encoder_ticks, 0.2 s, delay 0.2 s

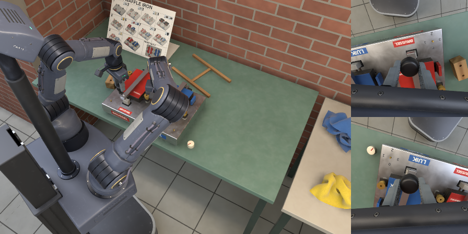R joints -1 39 38 98 -42 69 -160, 431 -41 1042, 0 0 -100, -61 79 0, 34. L joints -76 43 -83 119 28 56 159, 363 166 1041, 1 0 -100, 0 100 0, 34. Torso joints 580. Base. Camera -118 -755 2096, 41 46 -79, 74 -68 -1
2034,2494,2476,3169,1566,2831,223,34,1187,2541,1099,3403,2369,2682,3859,34,580,0,0,2048

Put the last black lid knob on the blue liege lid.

2012,2548,2448,3158,1529,2795,255,24,1278,2563,1172,3400,2402,2628,3815,1,580,0,0,2048
